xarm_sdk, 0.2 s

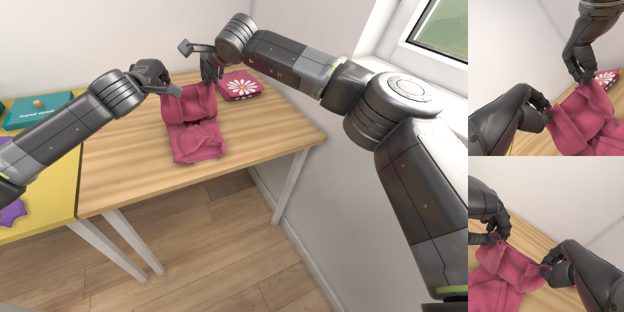R 754 -51 177, 24 11 -96, 95 19 26, 0, tips 17 45 122, 21 59 126, 3 55 125, -13 50 122, -27 52 110. L 732 73 178, 57 -15 -80, -80 12 -59, 0, tips 17 -44 122, 22 -59 126, 4 -56 125, -13 -51 122, -27 -53 109. Base. Camera 165 -16 480, 67 -14 -73, -18 -98 3
right.set_servo_cartesian([754.1, -51.3, 177.4, 165.0, -3.6, 102.3])
right.set_gripper_position(0)
right.move_thumb(16.8, 44.9, 122.1)
right.move_index(20.6, 58.9, 126.5)
right.move_middle(3.5, 55.0, 125.0)
right.move_ring(-12.8, 49.9, 121.8)
right.move_little(-27.2, 51.7, 109.6)
left.set_servo_cartesian([732.3, 72.8, 177.9, -143.6, -2.9, -101.1])
left.set_gripper_position(0)
left.move_thumb(17.1, -44.3, 121.7)
left.move_index(22.2, -59.4, 126.1)
left.move_middle(3.7, -56.3, 125.4)
left.move_ring(-12.6, -50.9, 121.8)
left.move_little(-27.1, -52.8, 109.2)
base.move(0.0, 0.0, 0.0)

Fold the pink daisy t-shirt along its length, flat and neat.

right.set_servo_cartesian([771.7, -48.4, 185.8, 163.3, -3.8, 102.3])
right.move_thumb(18.3, 65.4, 112.1)
right.move_index(19.7, 39.4, 118.5)
right.move_middle(4.2, 48.0, 121.7)
right.move_little(-27.1, 51.6, 109.6)
left.set_servo_cartesian([749.1, 76.2, 186.7, -142.2, -3.0, -101.2])
left.move_thumb(18.1, -63.6, 112.6)
left.move_index(20.0, -41.9, 119.2)
left.move_middle(4.1, -49.2, 121.8)
left.move_ring(-12.6, -51.2, 121.7)
left.move_little(-27.5, -53.2, 109.2)
